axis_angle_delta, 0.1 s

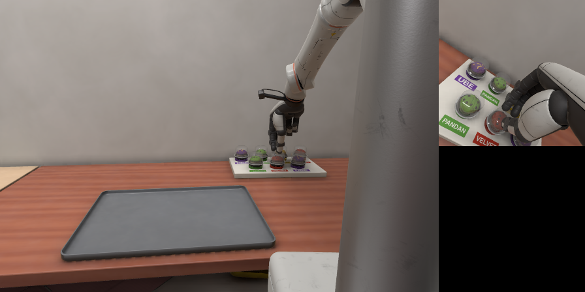R 851 62 897, 5 0 -100, 100 7 5, 9, tips 20 52 176, 34 82 178, 9 81 177, -14 57 94, -30 55 85. Base. Camera -215 249 1143, 97 2 -22, 3 -100 0

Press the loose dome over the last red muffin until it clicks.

position: -0.3 0.0 -1.4; rotation: 0.09 0.99 0.05 0.9; gripper: 1.5; thumb: 0.3 -0.6 0.0; index: 0.0 0.4 -0.1; middle: 0.0 0.8 0.1; ring: 0.0 0.0 0.0; little: 0.0 0.0 0.0
base: 0.0 0.0 0.0
